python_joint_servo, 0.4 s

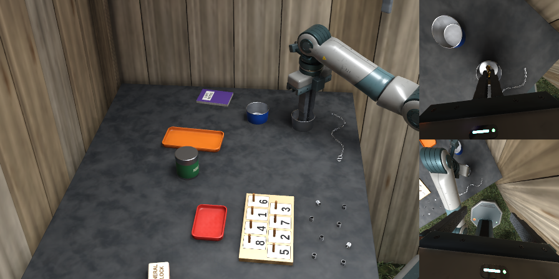R joints 142 -8 -141 120 -37 30 -111, 443 15 1202, 0 0 -100, 0 -100 0, 128. L joints 19 -9 6 91 -9 -106 166, 584 198 854, 5 -2 -100, -14 -99 1, 8. Torso joints 910. Camera -200 1290 1766, 59 -54 -60, -69 -72 -4
right.servo_j([2.477, -0.146, -2.464, 2.087, -0.639, 0.526, -1.940])
right.gripper.move(0.128)
left.servo_j([0.330, -0.160, 0.099, 1.590, -0.165, -1.849, 2.904])
left.gripper.move(0.008)
torso.move(0.910)

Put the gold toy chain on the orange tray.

right.servo_j([2.477, -0.145, -2.464, 2.087, -0.639, 0.527, -1.940])
left.servo_j([0.241, -0.150, 0.143, 1.959, 0.008, -1.848, 2.871])
left.gripper.move(0.007)
